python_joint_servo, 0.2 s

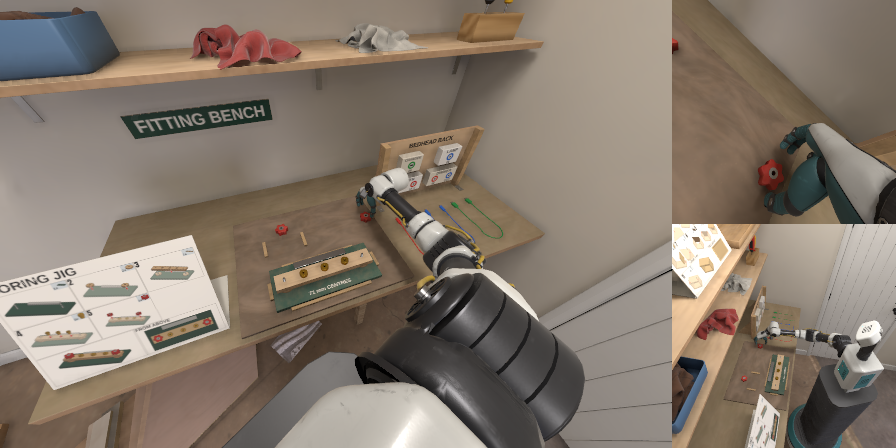R joints 13 51 72 49 -55 0, 466 -604 79, -1 1 -100, 97 -23 -1, 66, tips 15 6 124, 24 87 125, 6 87 125, -10 40 66, -21 39 59. Torso joints 446. Base. Head -42 46. Camera 50 -61 699, 51 -46 -73, -68 -74 0
arm.servo_j([0.228, 0.885, 1.259, 0.859, -0.957, -0.006])
arm.gripper.move(0.066)
arm.move_thumb(0.015, 0.006, 0.124)
arm.move_index(0.024, 0.087, 0.125)
arm.move_middle(0.006, 0.087, 0.125)
arm.move_ring(-0.010, 0.040, 0.066)
arm.move_little(-0.021, 0.039, 0.059)
torso.move(0.446)
base.move(0.000, 0.000, 0.000)
head.move(-0.741, 0.807)

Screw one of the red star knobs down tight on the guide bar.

arm.servo_j([0.276, 0.835, 1.171, 0.788, -0.922, 0.006])
arm.gripper.move(0.067)
arm.move_index(0.024, 0.088, 0.125)
arm.move_middle(0.006, 0.087, 0.126)
arm.move_ring(-0.010, 0.040, 0.067)
